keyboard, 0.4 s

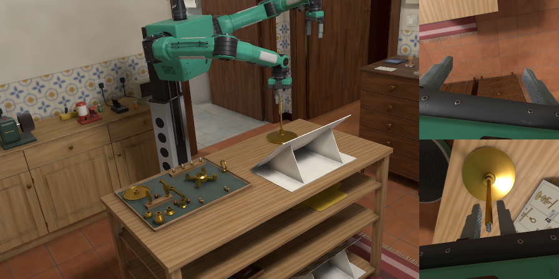R 294 696 2008, 0 100 0, 93 0 -37, 24. L 522 419 2248, 0 100 0, -28 0 96, 110. Base. Camera 902, -4 40 92, 99 10 0

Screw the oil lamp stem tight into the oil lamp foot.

R> a1 q1 x24
